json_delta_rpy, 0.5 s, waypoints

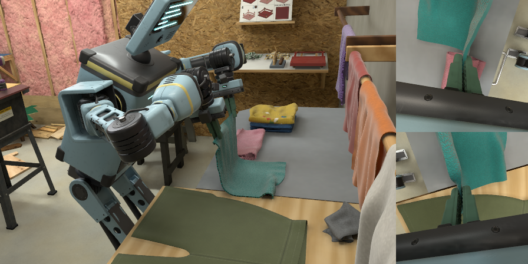R 424 -132 1035, 23 23 -95, 97 2 24, 5. L 426 66 1036, 24 -22 -95, -97 -2 -24, 3. Base. Camera 760 -1219 1512, -32 87 -38, 94 32 -7

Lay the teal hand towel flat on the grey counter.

{"right": {"position": {"x": -71.2, "y": 0.4, "z": -70.4}, "rotation": {"roll": -0.4, "pitch": 13.8, "yaw": -0.2}, "grip": 0.06}, "left": {"position": {"x": -70.8, "y": -1.0, "z": -70.5}, "rotation": {"roll": -0.4, "pitch": 14.1, "yaw": -0.1}, "grip": 0.00}, "base": {"forward": 0.0, "left": 0.1, "turn_left": 0.0}}
